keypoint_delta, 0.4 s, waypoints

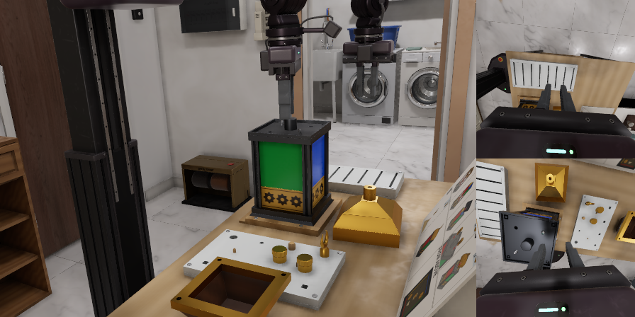R 84 156 804, 0 100 0, -24 0 -97, 40. L 309 169 1054, 0 100 0, 88 0 -47, 18. Base. Camera 376, -2 29 96, 100 6 0

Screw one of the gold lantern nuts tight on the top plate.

R474533384472499500526499499 L500500500500500500500500500
